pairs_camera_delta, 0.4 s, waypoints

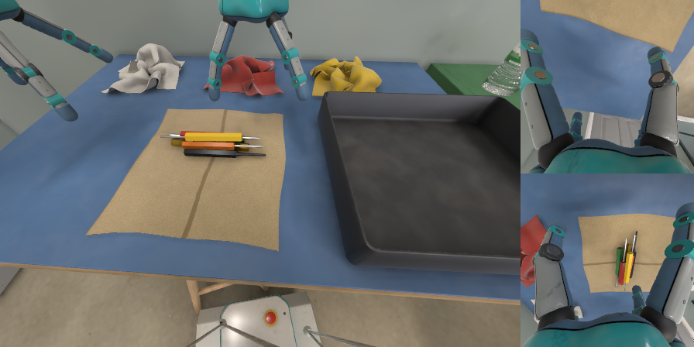R -8 -148 301, 0 63 78, -76 50 -41, 126, tips 0 -73 123, 96 0 109, 0 72 123, -96 0 108. L -284 -104 254, 0 62 79, 82 45 -36, 126, tips 0 73 123, 96 0 109, 0 -73 123, -95 0 110. Base. Head -9 52. Camera 253, 0 -62 -79

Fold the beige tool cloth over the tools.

R: position x=+2 y=-4 z=+3 rotation rx=-0.1 ry=+3.2 rz=+4.0 grip=-26 thumb thumb_x=+0 thumb_y=+16 thumb_z=+0 index index_x=+0 index_y=+0 index_z=+0 middle middle_x=+0 middle_y=-17 middle_z=-1 ring ring_x=+0 ring_y=+0 ring_z=+0 | L: position x=+14 y=-11 z=+10 rotation rx=-0.1 ry=-2.2 rz=-2.8 grip=-25 thumb thumb_x=+0 thumb_y=-16 thumb_z=-1 index index_x=+0 index_y=+0 index_z=+0 middle middle_x=+0 middle_y=+17 middle_z=+0 ring ring_x=-2 ring_y=+0 ring_z=-1 | base forward=+0 left=+0 turn_left=+0.0
